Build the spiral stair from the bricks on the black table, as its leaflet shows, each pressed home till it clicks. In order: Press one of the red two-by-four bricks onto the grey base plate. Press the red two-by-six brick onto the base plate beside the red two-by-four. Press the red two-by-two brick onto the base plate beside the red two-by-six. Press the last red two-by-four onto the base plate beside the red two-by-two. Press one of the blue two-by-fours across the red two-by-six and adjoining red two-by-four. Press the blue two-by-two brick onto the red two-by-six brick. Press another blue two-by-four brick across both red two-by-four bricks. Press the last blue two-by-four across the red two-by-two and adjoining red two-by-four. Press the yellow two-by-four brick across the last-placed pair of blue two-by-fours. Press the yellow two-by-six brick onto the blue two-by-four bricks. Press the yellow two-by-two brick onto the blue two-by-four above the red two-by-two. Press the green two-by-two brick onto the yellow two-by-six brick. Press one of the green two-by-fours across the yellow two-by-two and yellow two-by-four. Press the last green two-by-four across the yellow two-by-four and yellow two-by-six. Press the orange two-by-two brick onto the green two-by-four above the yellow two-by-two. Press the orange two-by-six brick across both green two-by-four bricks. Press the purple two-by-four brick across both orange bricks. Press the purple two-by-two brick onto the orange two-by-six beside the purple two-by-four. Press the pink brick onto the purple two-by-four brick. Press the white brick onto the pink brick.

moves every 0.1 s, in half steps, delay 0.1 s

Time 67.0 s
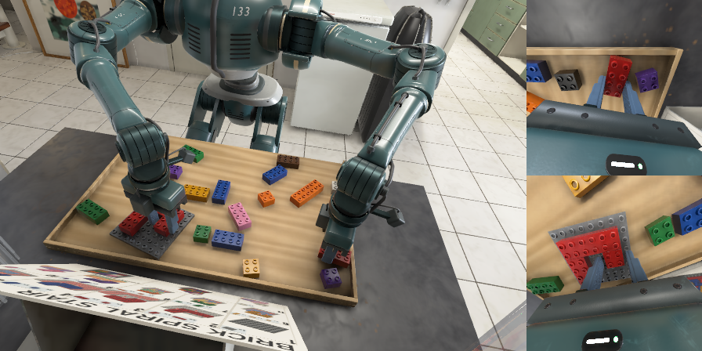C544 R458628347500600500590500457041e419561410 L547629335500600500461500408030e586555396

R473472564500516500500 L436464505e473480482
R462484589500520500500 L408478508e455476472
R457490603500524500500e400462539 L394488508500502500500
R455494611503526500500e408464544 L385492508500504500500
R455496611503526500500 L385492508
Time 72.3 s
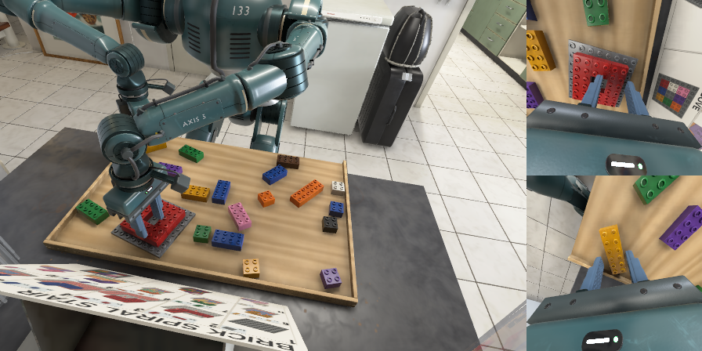C544 R430625417500600500553500415041e365547444 L455623343500600500461500408041e519555382

L605490497503482500500
L605494497503482500500
L598498495500482500500
L583502495500484500500e571488508
L562510497501490499500e547496507
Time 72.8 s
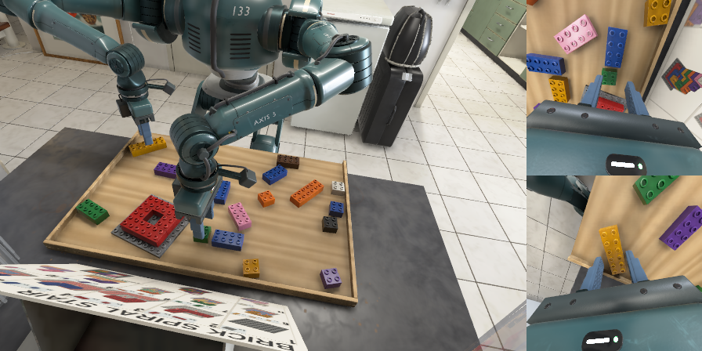C544 R431625417500600500553500415041e365547444 L483621342500600500478500403041e546549380

L541518498501494499500e530506504
L523520500501496499500
L508516500
hold
L499502499
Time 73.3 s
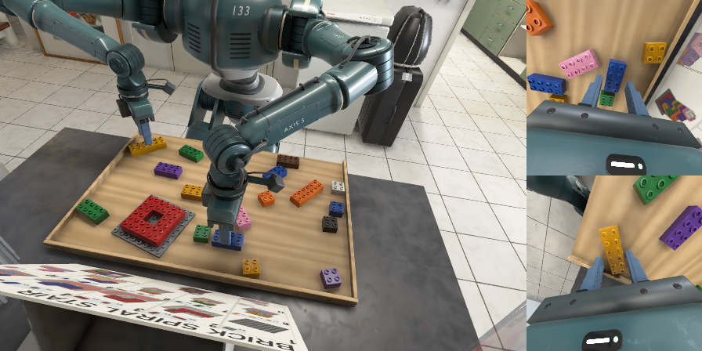C544 R430625417500600500553500415041e365547444 L493624341500600500484500401041e554549382

hold
hold
L499518501
L497534500
L497538500
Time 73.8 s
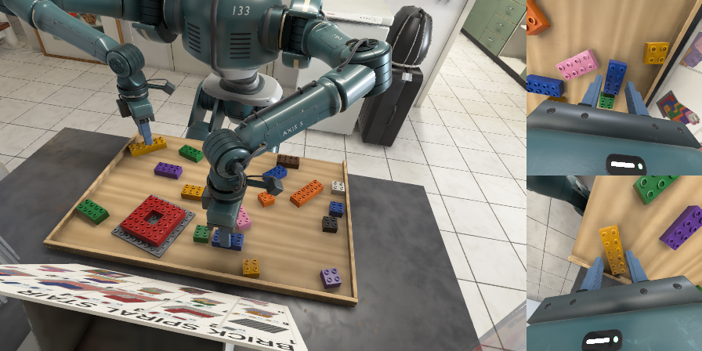C544 R430625417500600500553500415041e365547444 L493627341500600500484500401041e554550381

L499530501500500500477
L500516500
hold
hold
L500496500
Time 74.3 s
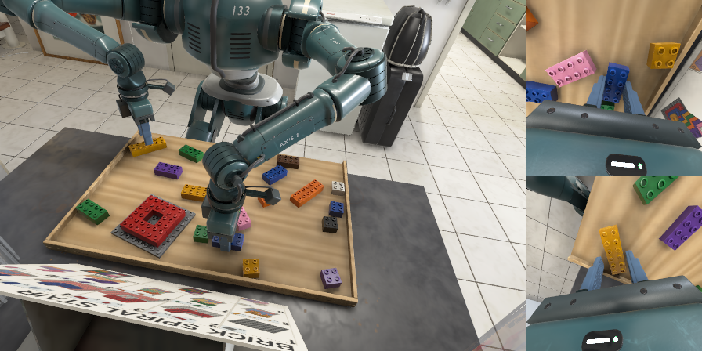C544 R430625417500600500553500415041e365547444 L493632341500600500484500401031e553554381

L500472500
L496446501500496500500e506468506
L472450511500478500500e484468502
L444468520500458500500e463480497
L425480524499444499500e443486495
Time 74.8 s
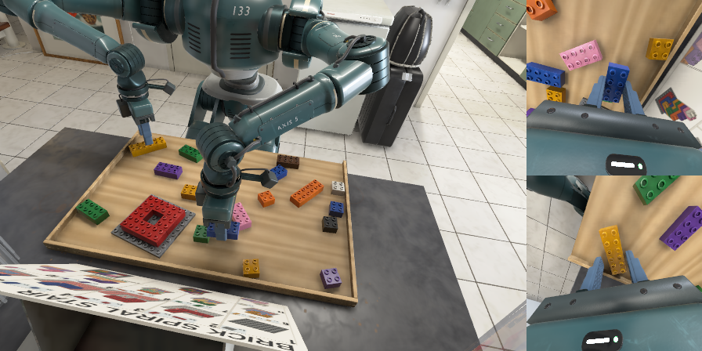C544 R431625417500600500553500415041e365547444 L489623343500600500495500400030e552549381

L415484529500436500500e435484498
L413486532499432501500
L412488529499430501500
L412488529500430500500
L413490532500432500500
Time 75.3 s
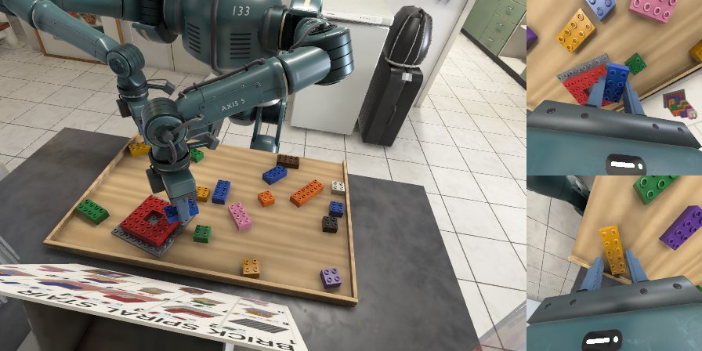C544 R430625417500600500553500415041e365547444 L465619351500600500554500416030e534546381

L420490530499438501500e428492513
L429494526499444501500e432494515
L446506517500456500500e449502514
L462520513500470500500e460514509
L480522506499484501500
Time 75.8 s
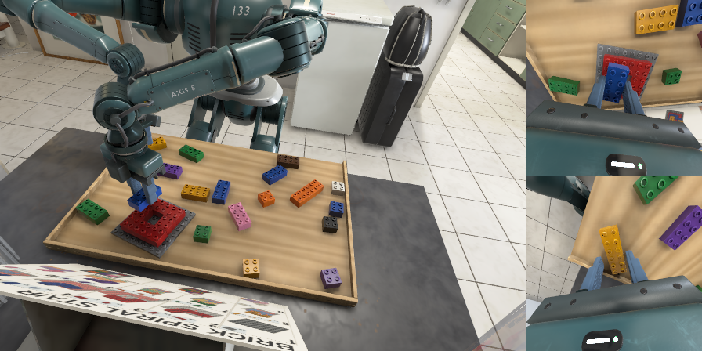C544 R430625417500600500553500415041e365547444 L447619358500600500588500453030e516545384

L493516501
L500508500500500500500
hold
hold
L503510503501500501500
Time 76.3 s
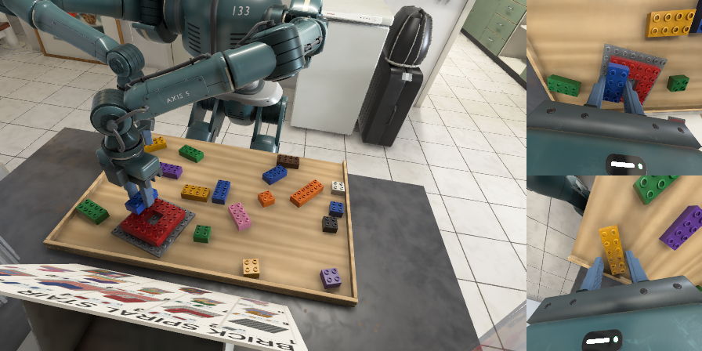C544 R430625417500600500553500415041e365547444 L445621359500600500590500457030e513547385

L507518504
L506516503
L501510501
L500506500
L500506500
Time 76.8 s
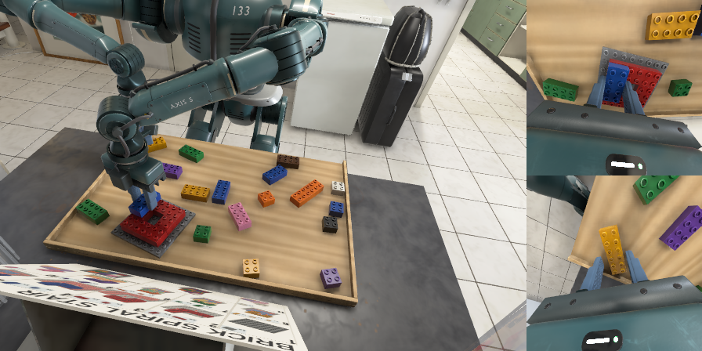C544 R430625417500600500553500415041e365547444 L446625359499600501590501457030e514549384

L501512501
L501522501501500499500
L501530501
L503538503
L503534503
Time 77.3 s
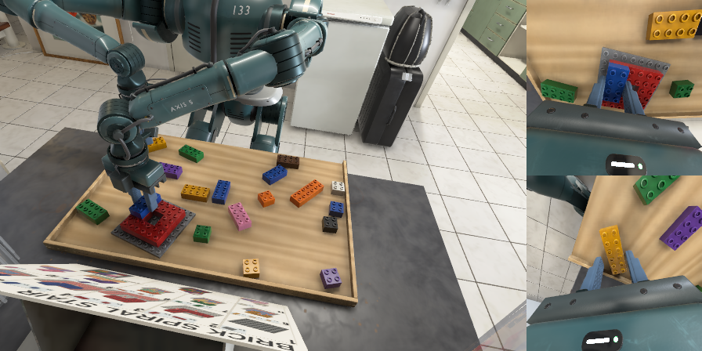C544 R431625417500600500553500415041e365547444 L446626359500600501590501457031e514550384

hold
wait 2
L501518501
L500506500503502500510
L500502500
hold
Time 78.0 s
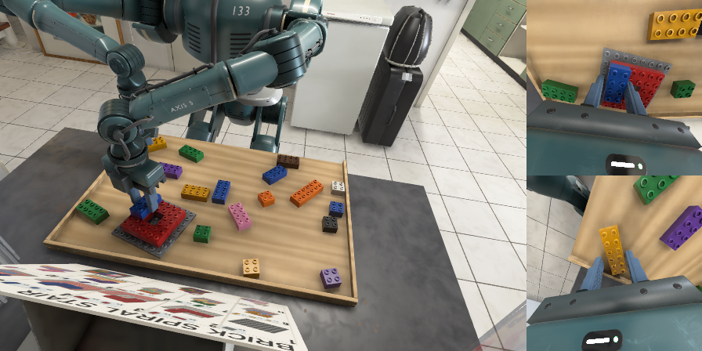C544 R430625417500600500553500415041e365547444 L446626359499600501590501457040e514550384

hold
L501498501
L500478500499498499500e499478504
L506456500496496499500
L534458503499484499500
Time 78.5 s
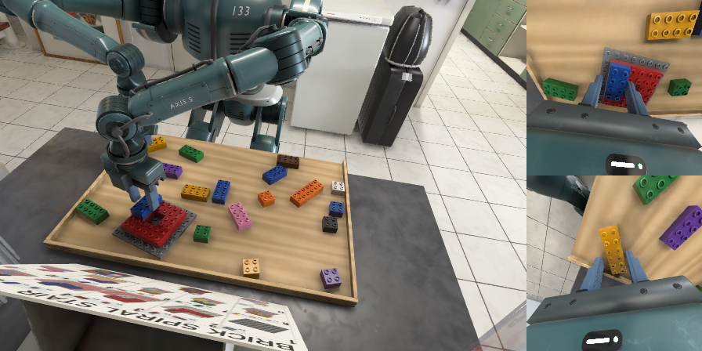C544 R430625416500600500553500415041e365547444 L446623359500600500591500458040e514549384

L569472504500468500500
L596486505500456500500
L609494509500450500500e602462497
L613500511500448500500e602464505
L615504509501446501500e602472511
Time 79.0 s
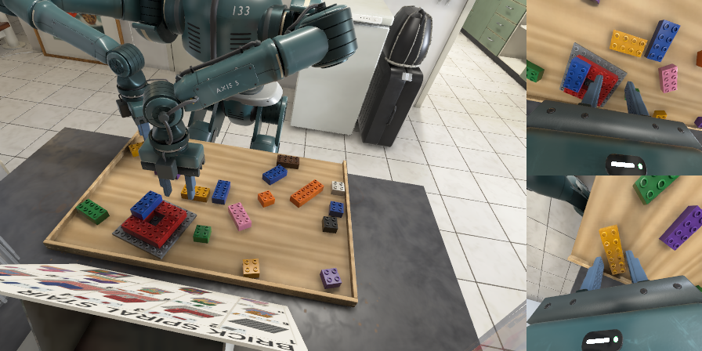C544 R430625417500600500553500415041e365547444 L468617361500600499600500492040e534538383

L615504509503446500500e599480516
L615504509501448499500e605496519
L615504509501448499500e609512523
L615504509501446499500e615526532
L615504509500446500500e613534542
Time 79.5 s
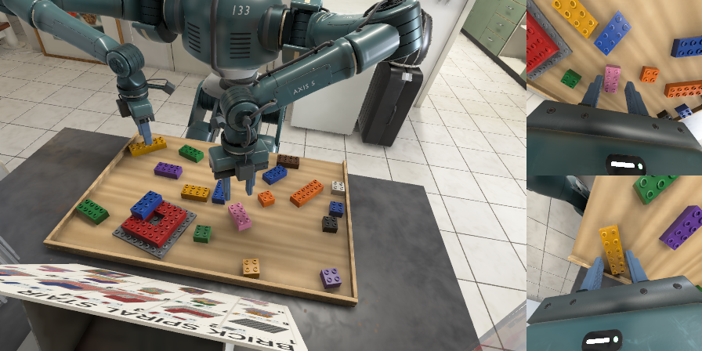C544 R430625416500600500553500415041e365547444 L500618363500600500591500541040e563535387

L613504508499448499500e606538549
L613504508500448497500
L613506508501448499500e589542563
L615504509501446499500
L615504509501448499500
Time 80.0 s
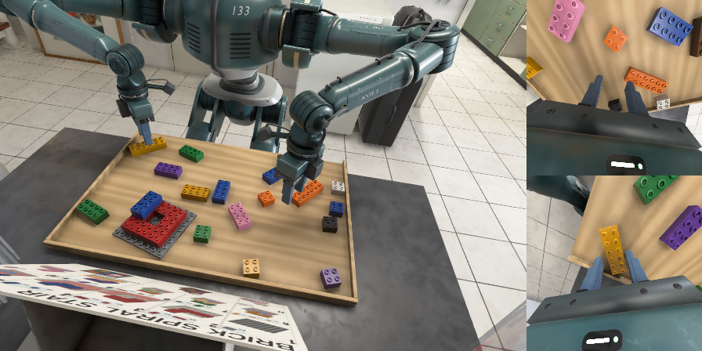C544 R430625417500600500553500415041e365547444 L532620365500600500559500580040e592545402

L603506506500452500500
L589510507500458500500
L568516505500468497500
L545520503500478497500
L524518501
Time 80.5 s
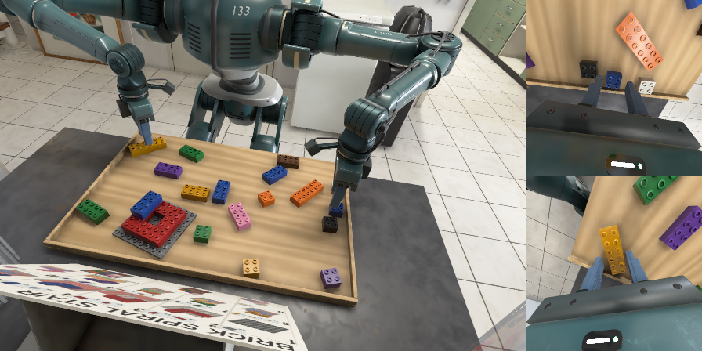C544 R430625417500600500553500415041e365547444 L556622366500600500524500597040e607555420

L508514500
L501508499500500500500
hold
hold
L500518500500498500500
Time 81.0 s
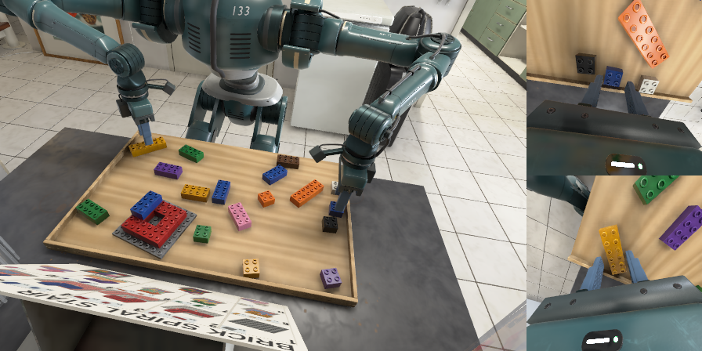C544 R430625417500600500553500415041e365547444 L558625366500600500521500598040e608556421

L501534499
L503536500
L500528500
L500516500
L500506500
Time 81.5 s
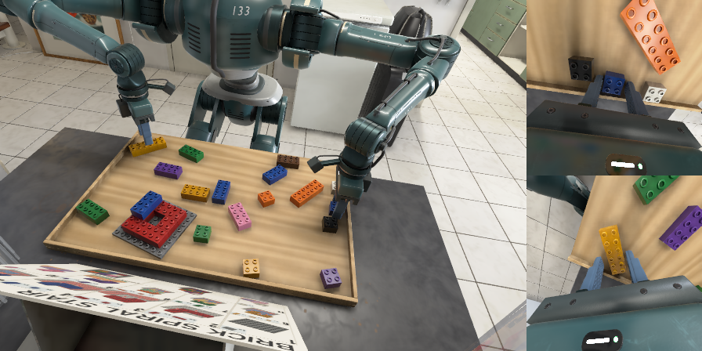C544 R430625417500600500553500415041e365547444 L558632366500600500521500598040e607557420

hold
L500500500500500500477
hold
hold
hold
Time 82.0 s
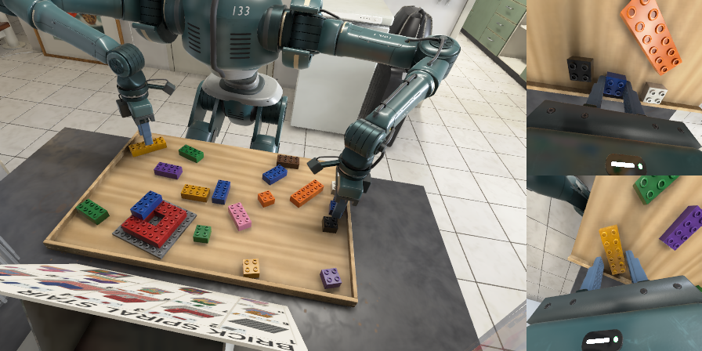C544 R430625417500600500553500415041e365547444 L558633366500600500521500598031e607557420

L500498500
L500490500
L496480499
L477464497
L453454496500502500500
L425462496500506500500
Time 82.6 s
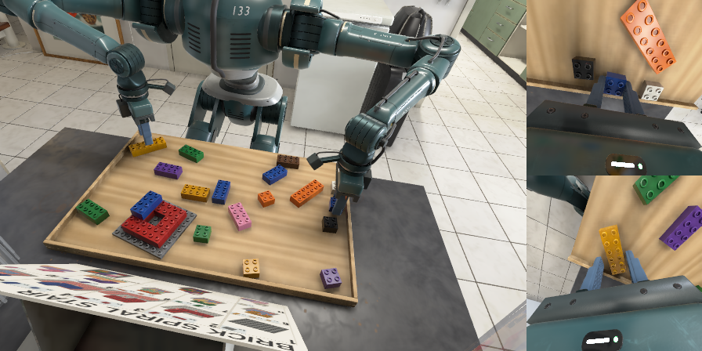C544 R431625417500600500553500415041e365547444 L556628366500600500521500598031e607556420

L402478493500508500500
L392488492500508500500
L392488492500506500500
L394488491500506500500e426474433
L392488489500508500500e418474435
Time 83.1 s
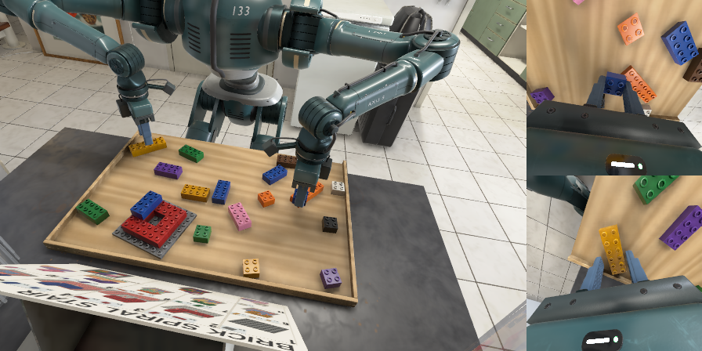C544 R430625417500600500553500415041e365547444 L530621365501600500527500596031e593550403

L391486491499508501500e418480444
L392486492499506501500e416486451
L392488492500506500500e409490455
L392488492500508500500e408490462
L392488492500508503500e406494469
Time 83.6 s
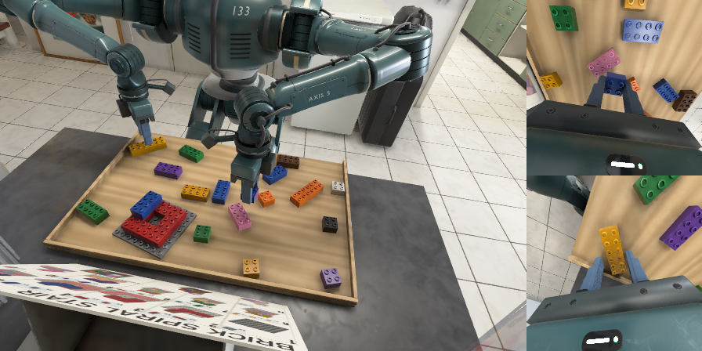C544 R430625417500600500553500415041e365547444 L501618362501600500533500595031e569544387

L394488491499508501500e408498476
L392486489499508501500e402500482
L394488491500506500500e401502489
L402492493500506500500e407508495
L415498495499506501500e417512499
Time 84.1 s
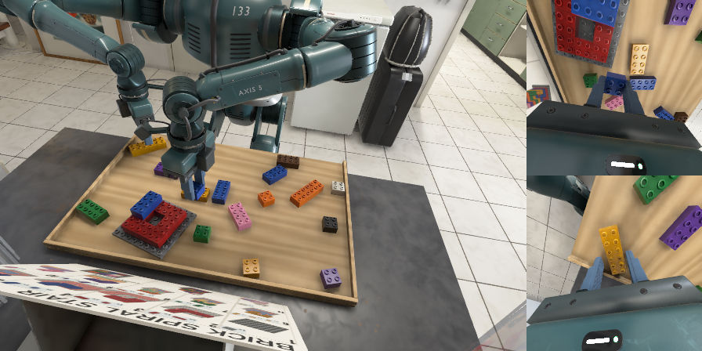C544 R430625417500600500553500415041e365547444 L471615360501600501539499592031e542544381

L436508493499504501500e438510503
L458518495499504501500
L480518497
L494516500
hold
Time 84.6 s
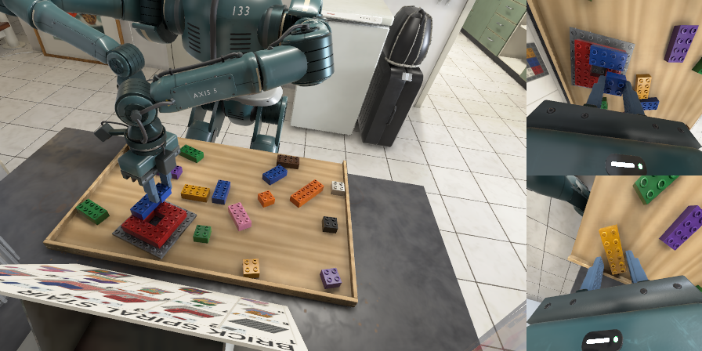C544 R430625416500600500553500415041e365547444 L455617359500600500543500590031e526547381

hold
hold
L503504497
L506512494501500501500
L504516496
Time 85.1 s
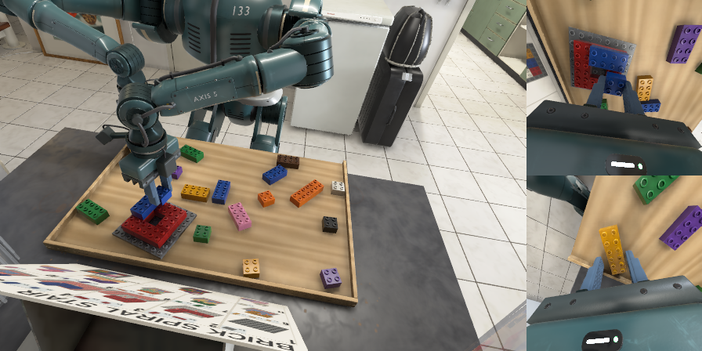C544 R430625417500600500553500415041e365547444 L456619359500600500543500590031e526548381

L501518499
L500522500
L497524500
L497518500
L500512500
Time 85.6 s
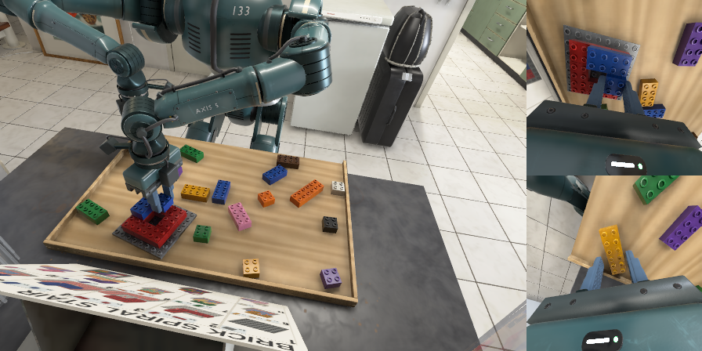C544 R430625417500600500553500415041e365547444 L456624359499600501543500590031e526551381

L500506500
L500506500
L501508501
L501514501
L501518501501500499500
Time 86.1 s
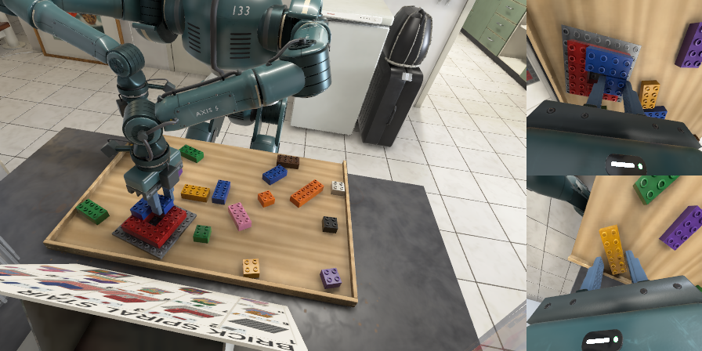C544 R430625417500600500553500415041e365547444 L456626359499600500543500590031e526552381

L501520501
hold
L501518501
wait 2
L501510501
L501504501500500500510
L501502501
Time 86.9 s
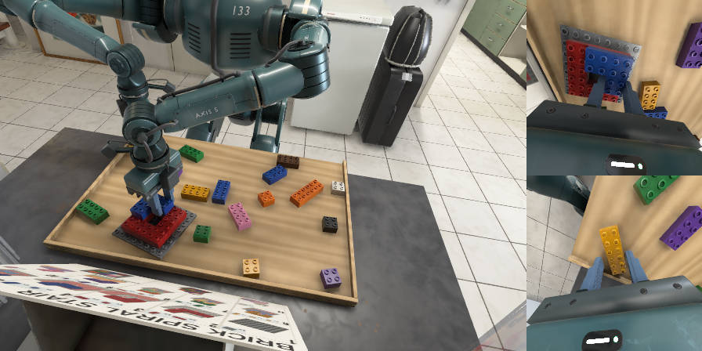C544 R430625417500600500553500415041e365547444 L456626359499600501543500590031e526553381

hold
hold
L500494500
L499476499
L504456501499500499500
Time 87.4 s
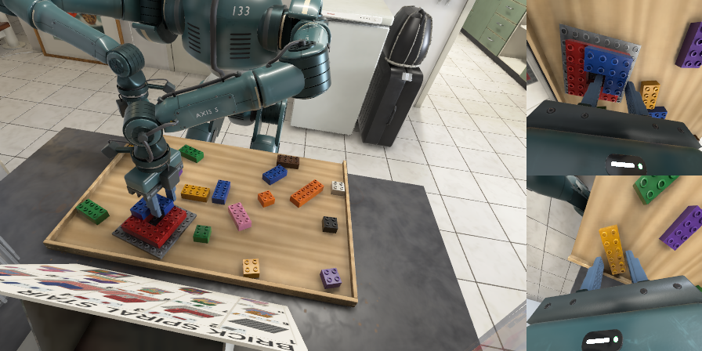C544 R430625417500600500553500415041e365547444 L456626359500600501543500590041e526553381

L530458518499506499500e534466500
L561472535500512500531e566466498
L585486545500514500500e592472501
L595496552500516500500e600478506
L601504557503518500500
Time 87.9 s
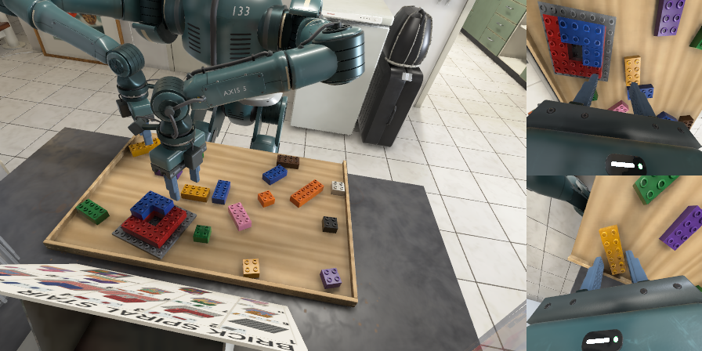C544 R430625417500600500553500415041e365547444 L470617366500600499551501586060e540545381

L604506557503520500500
L602506556501520499500
L601506557501520499500
L601506557501518499500
L601506557501518499500e599506550
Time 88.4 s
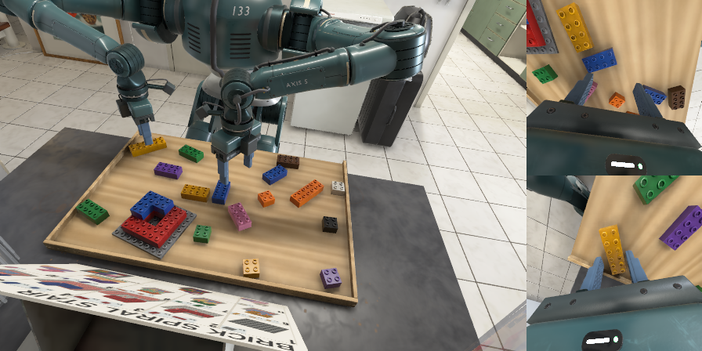C544 R430625417500600500553500415041e365547444 L498619382500600500565501576072e568544387

L594508553501518499500e589508555
L581512546501516499500
L562516534501512499500
L541520524501508499500
L521520513
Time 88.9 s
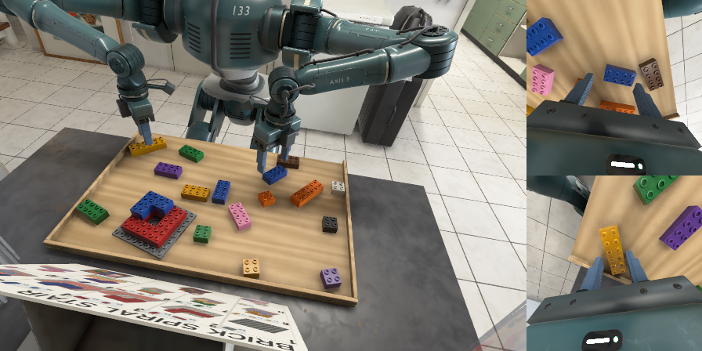C544 R431625417500600500553500415041e365547444 L519622393500600500575500566072e591547401

L507516504
L501508499
hold
hold
hold
L499518501
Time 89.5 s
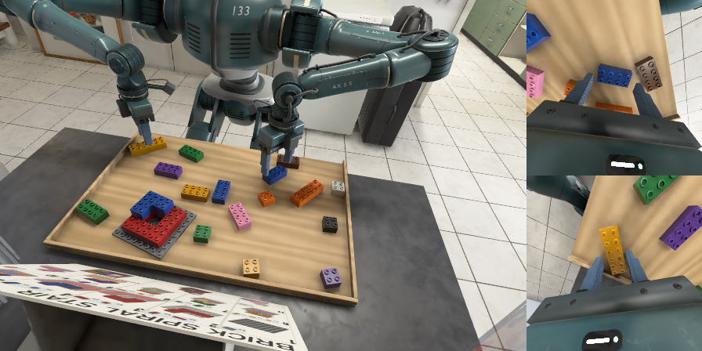C544 R430625417500600500553500415041e365547444 L521625394500600500576500565072e593549402

L499534501
L499538501
L500530500499498501478
L500516500
hold
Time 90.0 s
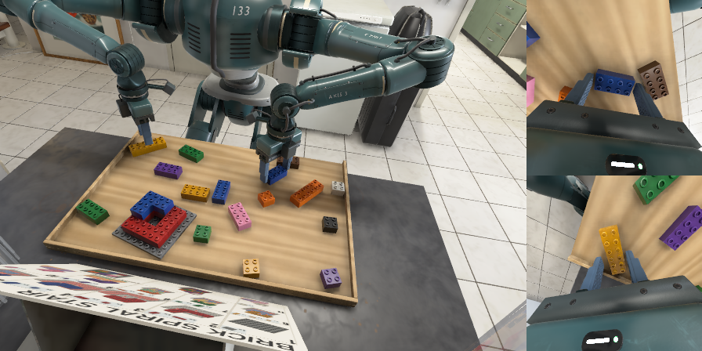C544 R430625417500600500553500415041e365547444 L521632394500600500575500566068e592552401

hold
hold
L500492500
L494482497500504500500
L469476480500514500500e467478476
L439474459500526500500
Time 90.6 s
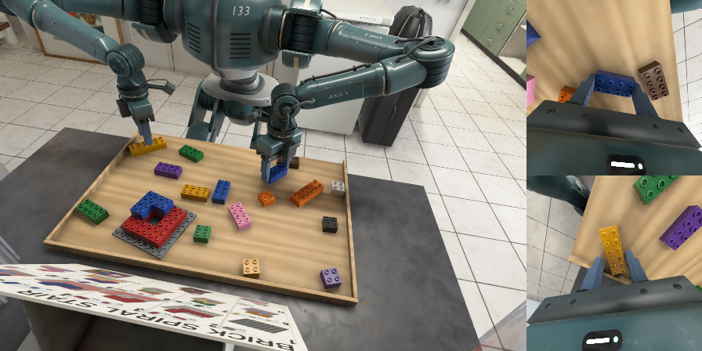C544 R431625417500600500553500415041e365547444 L520630394500600500576500565062e592552401

L418470444500536500500
L408470440500542500500
L402474437500544500500
L401478436500544500500
L401480436501544501500e401494467
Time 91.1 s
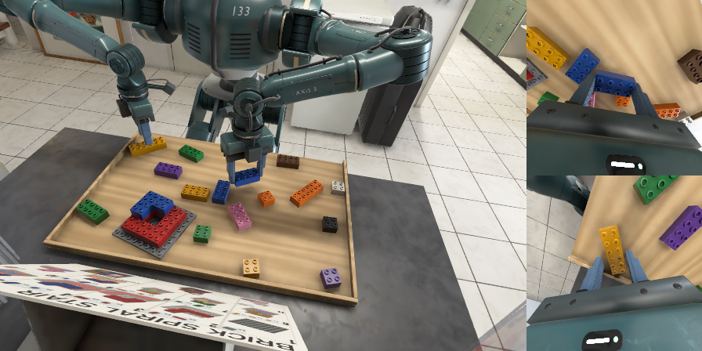C544 R430625417500600500553500415041e365547444 L498623380501600500593499536062e570546387

L401480436500544503500e399498474
L399480434499544501500e401504481
L399480434499544501500e395510486
L399482434499544501500
L402482434497542500500
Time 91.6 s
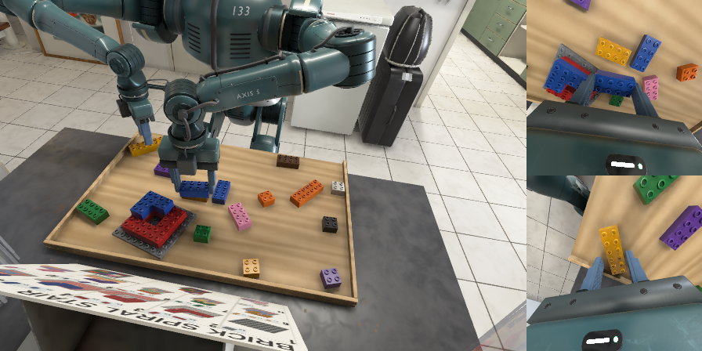C544 R430625417500600500553500415041e365547444 L470617363500600501600500495062e542546381

L411486440497540500500
L420492447497536500500
L442506459497526500500
L462518471499518501500
L482520482
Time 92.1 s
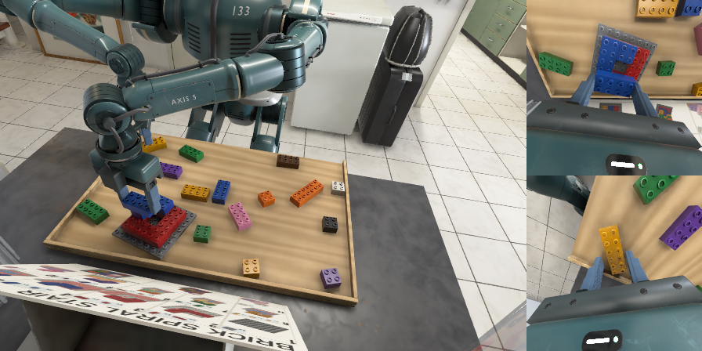C544 R430625417500600500553500415041e365547444 L447615349500600501592500461062e513553384

L496516493499502499500
L501508499499500499500
hold
hold
hold
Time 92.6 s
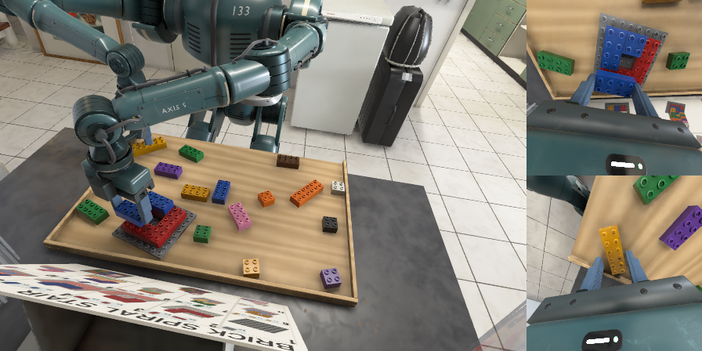C544 R430625417500600500553500415041e365547444 L445618347500600500590500457062e509556385

L500510497
L501522496
L501528499
L503526500
L501518501
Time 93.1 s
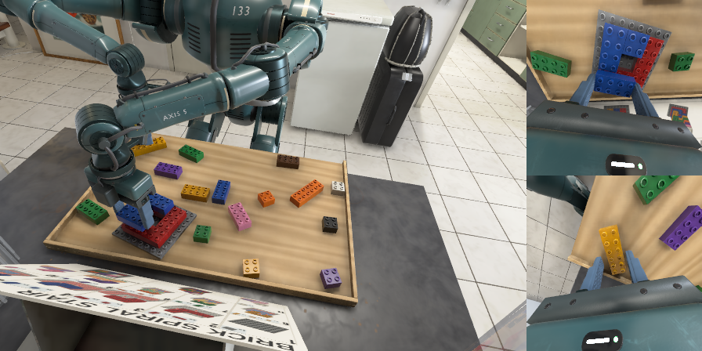C544 R430625417500600500553500415041e365547444 L445622346500600500591500458062e509558385

L500510500
L500506500
L500506500
L500512500e499500499
L501522501e497506500
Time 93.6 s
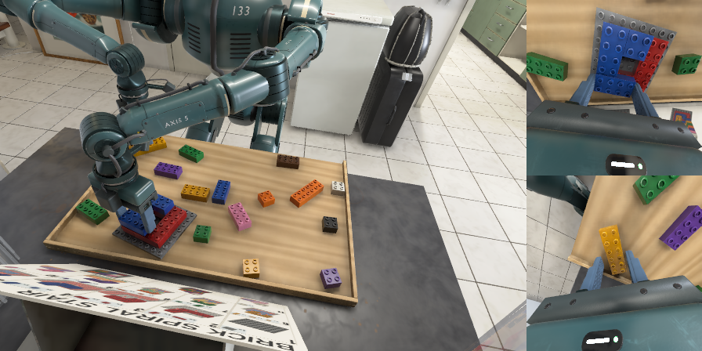C544 R430625417500600500553500415041e365547444 L445625346500600500591500458062e509560385

L501532501501500499500e494512503
L501538501
L503534503
hold
hold
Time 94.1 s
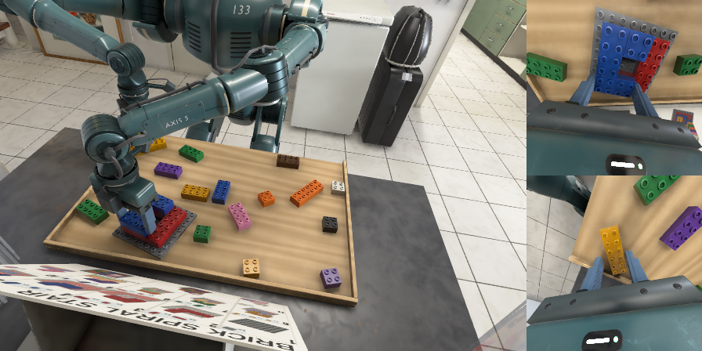C544 R431625417500600500553500415041e365547444 L445626346500600500591500457063e508560385

hold
L501518501
L500506500503500500510
L500502500
L500502500500500500500
hold
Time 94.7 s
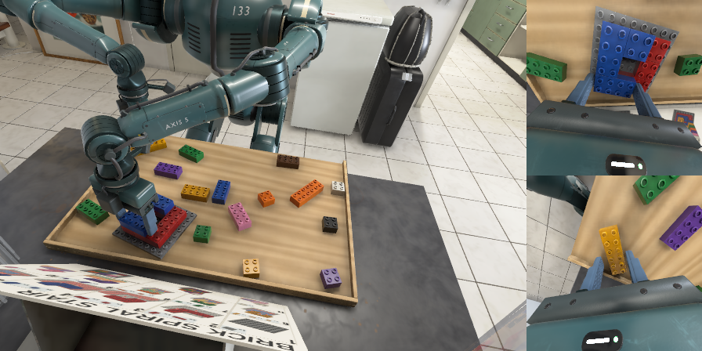C544 R430625416500600500553500415041e365547444 L445626346500600500591500457072e509560385

L500494500
L500476500
L503458503500504500500
L524460518500522500500
L550474535501542499500
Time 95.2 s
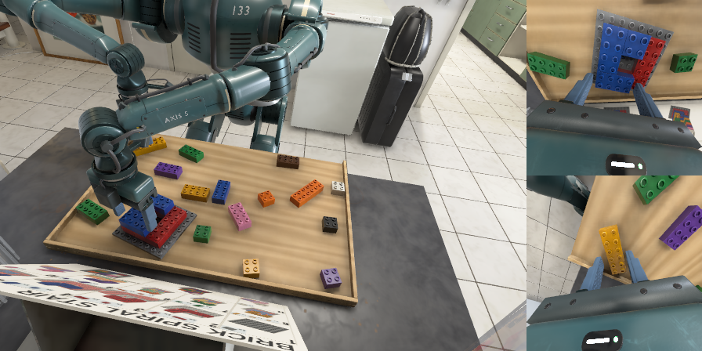C544 R430625417500600500553500415041e365547444 L445621346500600500590500456072e510557385

L567488546501556499500e595474478
L572498555500566500500e597474484
L577504559503570500500
L580506559503570500500
L578508558503568500500
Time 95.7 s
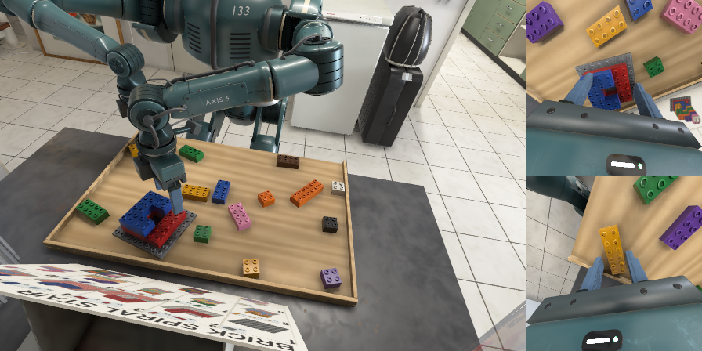C544 R430625417500600500553500415041e365547444 L463618359500600499556500417072e534550380

L575508558501568499500
L571508553501564499500e574494511
L564510546501558499500
L550518538501544499500
L536524527501530499500
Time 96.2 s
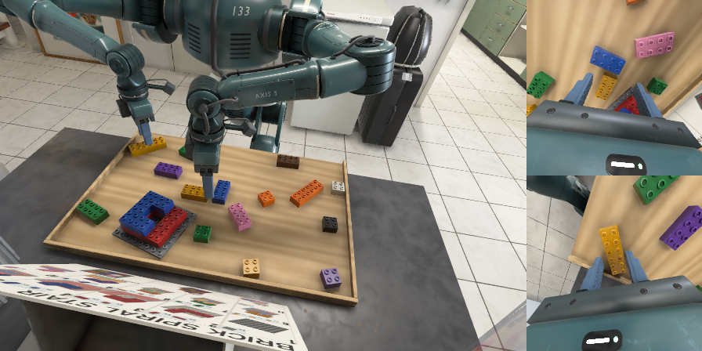C544 R430625417500600500553500415041e365547444 L482620373500600499498499400072e556550382

L518522513501516499500
L507516504
L500508500
hold
hold
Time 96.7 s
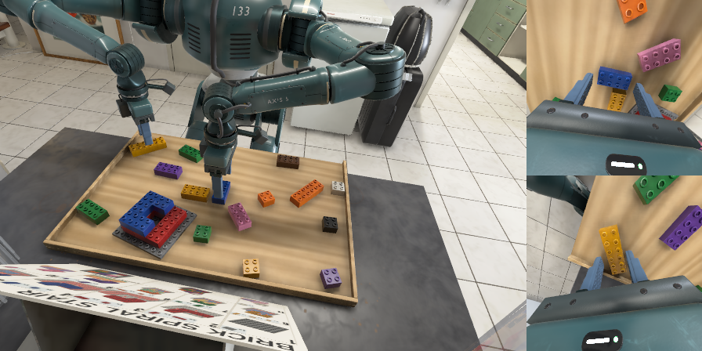C544 R430625417500600500553500415041e365547444 L487625376500600500484500401072e560552383

hold
L496518501
L493534501
L496538501
L500530500500500500477
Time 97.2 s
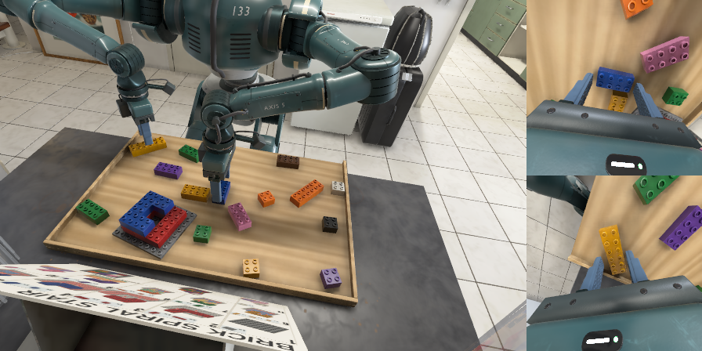C544 R430625417500600500553500415041e365547444 L486629377500600500484500401072e559554382

L500518500
hold
hold
L500500500
L500492500
L497480497
